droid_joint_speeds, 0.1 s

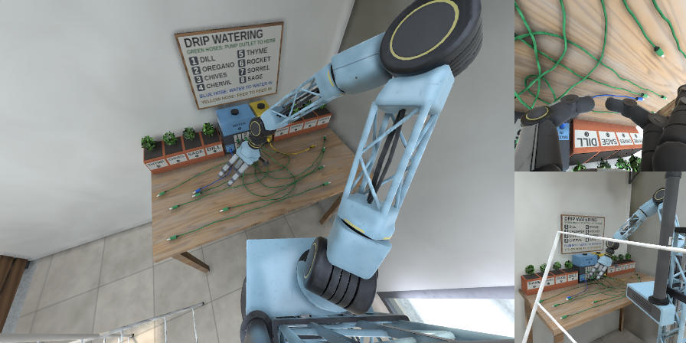R joints 26 36 54 125 -18 26 -102, 544 265 911, -1 36 -93, -75 61 25, 16, tips 0 -21 157, 30 125 156, 0 18 160, -30 124 157. Torso joints 463. Base. Head -2 54. Camera 13 201 1605, 59 -2 -81, -3 -100 0

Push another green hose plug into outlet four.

[-0.56, -0.17, -0.07, 0.20, -0.01, -0.06, -0.21, 0.90, 0.000, 0.000, 0.000, 0.000, 0.000, 0.000, 0.000, 0.000, 0.000, 0.000, 0.000, 0.000, 0.002, 0.000, 0.000, 0.00, 0.00, 0.00]
